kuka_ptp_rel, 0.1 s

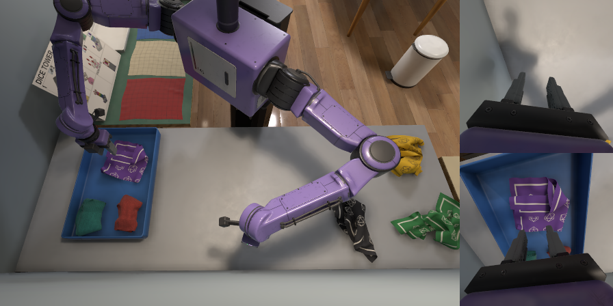R joints 114 35 51 93 -48 -77 29, 539 -187 934, 0 -1 -100, -64 77 -1, 40. L joints 126 88 45 116 57 98 -71, 415 409 933, 0 0 -100, -93 -37 0, 45. Torso joints 774. Base. Camera 527 425 1757, -31 -28 -91, -65 76 -1

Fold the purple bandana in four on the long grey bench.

R: PTP_REL {A1 0.03, A2 -0.29, A3 0.04, A4 0.01, A5 0.05, A6 0.03, A7 0.02}
L: PTP_REL {A1 0.12, A2 0.55, A3 0.07, A4 0.20, A5 -0.42, A6 0.45, A7 -0.18}
